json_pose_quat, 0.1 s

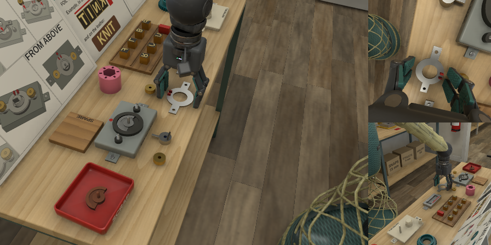R 665 -293 17, -1 0 -100, 85 -52 -1, 76. Camera 851 293 567, -22 -65 -73, -97 24 8
{"arm": {"position": [0.665, -0.293, 0.017], "rotation": [0.002, -0.873, -0.488, 0.004], "gripper": 0.076}}

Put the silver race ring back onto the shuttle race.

{"arm": {"gripper": 0.057}}
